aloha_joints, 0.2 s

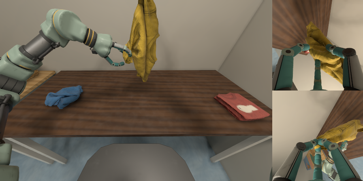R joints 139 17 -83 58 -106 95 19, 578 -44 1395, 72 38 -58, -67 13 -73, 0, tips 0 -5 147, 5 4 148, -8 6 148. L joints 98 40 -64 99 -103 75 48, 568 58 1127, 41 -71 -57, 90 24 35, 52, tips 0 34 146, 29 -17 146, -30 -17 146. Torso joints 247. Base. Head 0 40. Camera 111 1 1292, 76 0 -65, 0 -100 0
[1.704, 0.691, -1.121, 1.734, -1.800, 1.310, 0.834, 0.37, 0.000, 0.034, 0.146, 0.029, -0.017, 0.146, -0.030, -0.017, 0.146, 2.430, 0.294, -1.455, 1.010, -1.856, 1.663, 0.331, 0.00, 0.000, -0.005, 0.147, 0.005, 0.004, 0.148, -0.008, 0.006, 0.148, 0.247, 0.000, 0.000, 0.000, 0.000, 0.699]

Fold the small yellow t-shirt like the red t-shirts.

[1.712, 0.750, -1.101, 1.755, -1.762, 1.339, 0.795, 0.37, 0.000, 0.035, 0.147, 0.029, -0.017, 0.146, -0.029, -0.017, 0.146, 2.430, 0.294, -1.455, 1.010, -1.856, 1.663, 0.332, 0.37, 0.000, 0.028, 0.121, -0.034, -0.019, 0.106, 0.032, -0.018, 0.107, 0.247, 0.000, 0.000, 0.000, 0.000, 0.699]
